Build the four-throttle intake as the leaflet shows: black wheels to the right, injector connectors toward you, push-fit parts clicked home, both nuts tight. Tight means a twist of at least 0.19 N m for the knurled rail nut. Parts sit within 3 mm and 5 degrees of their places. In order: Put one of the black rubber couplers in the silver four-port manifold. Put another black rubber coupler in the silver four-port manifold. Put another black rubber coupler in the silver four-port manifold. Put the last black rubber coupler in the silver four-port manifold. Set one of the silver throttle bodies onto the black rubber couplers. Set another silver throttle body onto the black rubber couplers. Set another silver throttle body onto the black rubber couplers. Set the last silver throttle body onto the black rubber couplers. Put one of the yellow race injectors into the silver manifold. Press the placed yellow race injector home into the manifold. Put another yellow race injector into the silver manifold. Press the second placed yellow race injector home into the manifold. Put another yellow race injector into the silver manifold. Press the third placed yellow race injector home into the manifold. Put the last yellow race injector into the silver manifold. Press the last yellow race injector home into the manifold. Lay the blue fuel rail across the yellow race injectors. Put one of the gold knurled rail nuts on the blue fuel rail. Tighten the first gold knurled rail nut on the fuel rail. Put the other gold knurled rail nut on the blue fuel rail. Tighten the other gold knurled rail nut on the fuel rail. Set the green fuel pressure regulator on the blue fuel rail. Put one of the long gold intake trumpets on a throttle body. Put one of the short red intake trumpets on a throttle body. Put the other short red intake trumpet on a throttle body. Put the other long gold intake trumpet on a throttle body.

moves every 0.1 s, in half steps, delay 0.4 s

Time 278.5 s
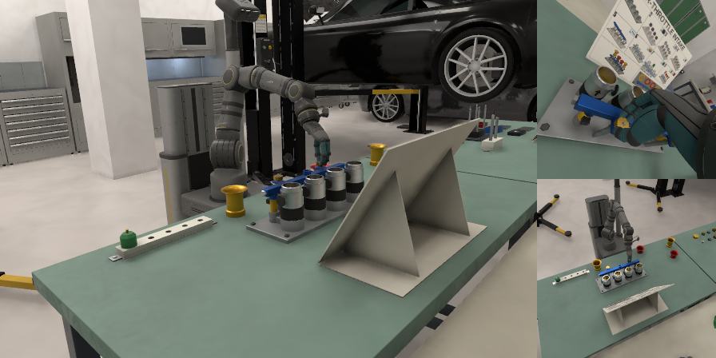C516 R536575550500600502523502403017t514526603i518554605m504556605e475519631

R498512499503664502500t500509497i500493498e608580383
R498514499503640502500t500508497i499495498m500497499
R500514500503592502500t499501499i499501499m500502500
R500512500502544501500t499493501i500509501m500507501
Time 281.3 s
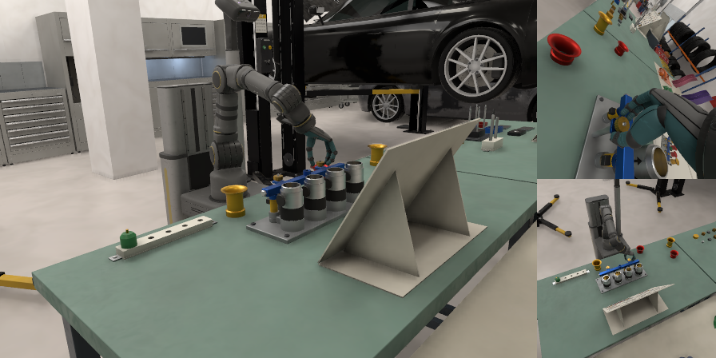C516 R535576550499600499591502542032t513517604i518561605m503561605e468517599

R497496498502468501500t500499500i500496500m500496500
Ri500496500m500496500
Ri500498500m500501500
Rt500507499m500499500
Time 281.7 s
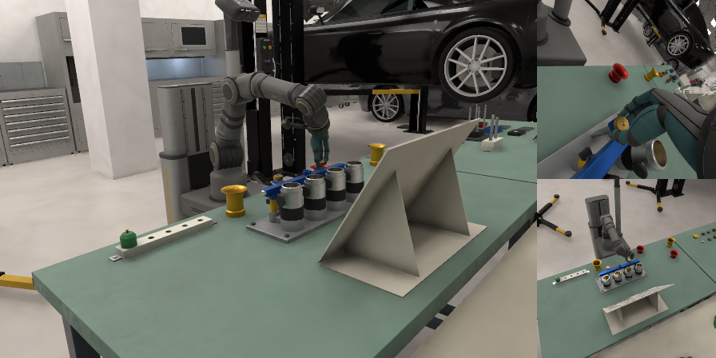C516 R535576549501600499535500594024t513521604i518557605m503557605e477525582

Rt501513497i500495498m500498499
Rt501514497i500493498m500496499
R500500500500506500500m500496498
R502500501500544500500t501512497i499492498m500495498
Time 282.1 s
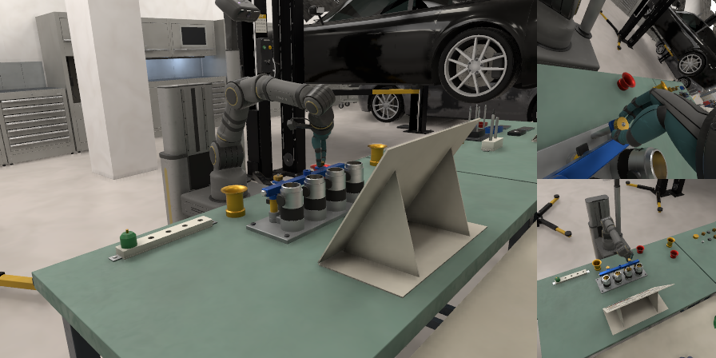C516 R535575549500600500522500598021t513521605i518554605m503554605e479527580

R501498503500592500500t500513496m500494498
R501498503500632500500i499492497
R502498501500652500500
R502498501501660498500t501515495i500492497
R503498499499662497500
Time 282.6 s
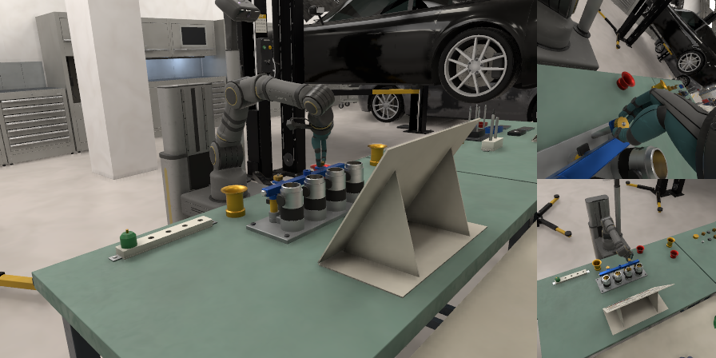C516 R535575549500600500527500596017t513524604i518553605m503554605e479526581

R501498498499664497500
R501498498499664497500
R502496497499658497500e478502612
R502496497499650497500
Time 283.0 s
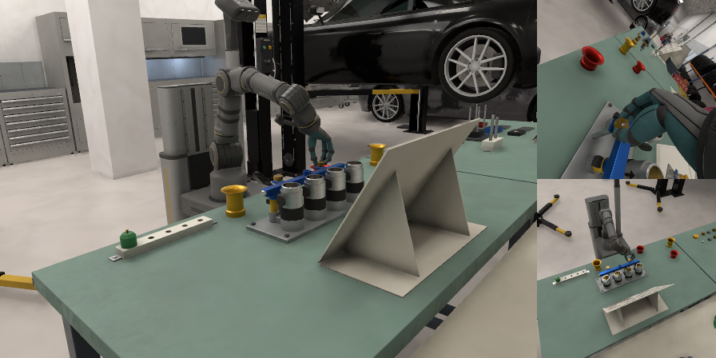C516 R535575550499600500585501552017t512524604i518552604m503553605e470518596

R502496497497646498500t503513497e535514590
R502496497497644498500
R501496494496648500500e590528569
R501496494497654501500i499490497m501492497
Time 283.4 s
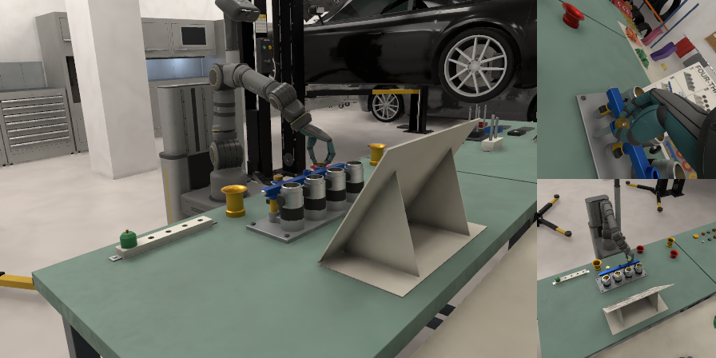C516 R536575550499600501594501466016t512525604i518553605m503555605e462515615

R500498493497660501500e644554538
R499498495497664501500
R499500495499664502500
R498502496501664503500
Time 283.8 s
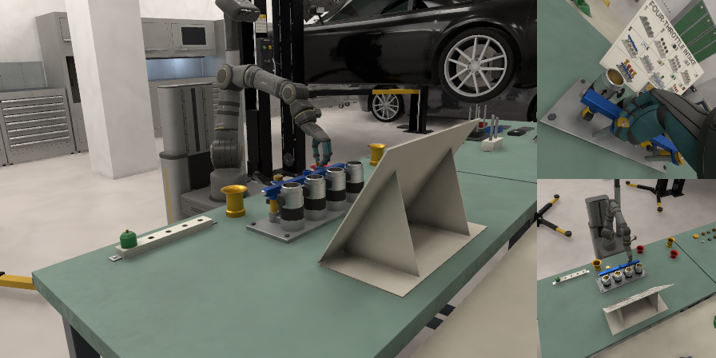C516 R536575550501600502543501409016t513526604i518554605m503556606e469517628

R497502498502664501500e636586415
R495502497502664501500
R496502500502640501500t500507498i499495499m500496499
R496502500503590502500t500501500i500499500m500499500
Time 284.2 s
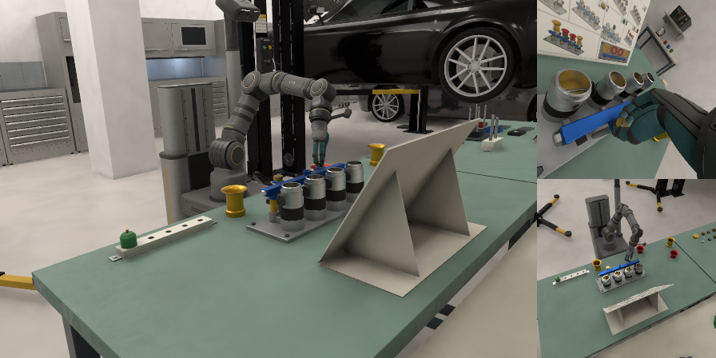C516 R536575549501600500458501409016t514525605i518553605m504555606e492527633

R497502501502542501500t500499500i500501500m500501500
R497502501502506501500t500499500i500502500m500502500
R500502500500472500500t500498500i500502500m500503500
R500500500500424500500t500498500i500503500m500503500e461460563
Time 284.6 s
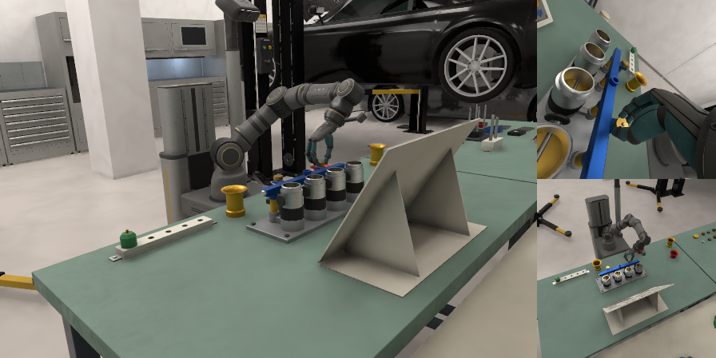C516 R536575548501600499403501474016t514525605i518553605m503555605e512540619

R500498500500382500500t500494500i500506500m500505500
R499496502500354500500t499495500
R500498500499340502500
R500498500499336502500i499501500
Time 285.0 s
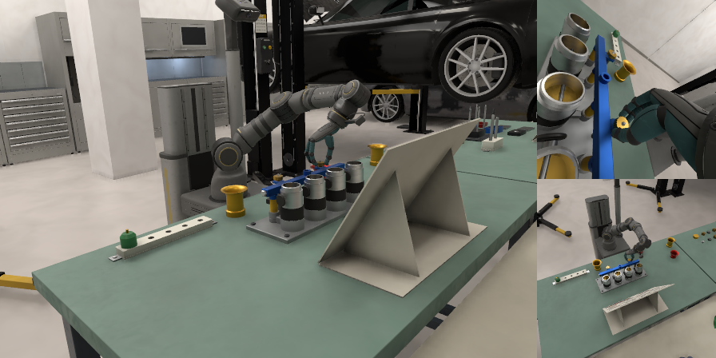C516 R536576549500600500401500488021t514523605i518555605m503557606e514542615

R500502500499334502500
R501506503499334502500
R501512503499338502500
R499514502499346502500
